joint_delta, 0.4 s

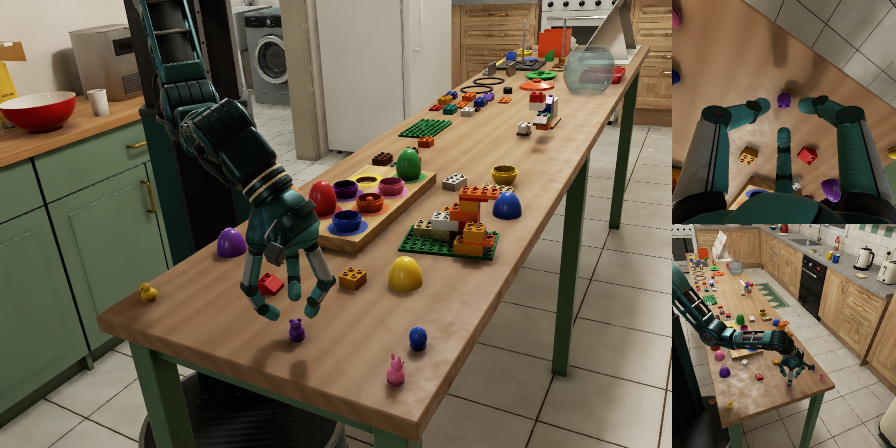R joints -20 28 76 24 -71 142, 542 216 60, 0 0 -100, -54 -84 0, 40, tips 0 -28 153, 25 14 152, -25 14 152. Torso joints 766. Base. Camera 1240 278 487, -91 1 -41, 4 100 -8

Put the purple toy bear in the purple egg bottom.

R501501447509547476485t500509500i494497500m507497500 B500500500
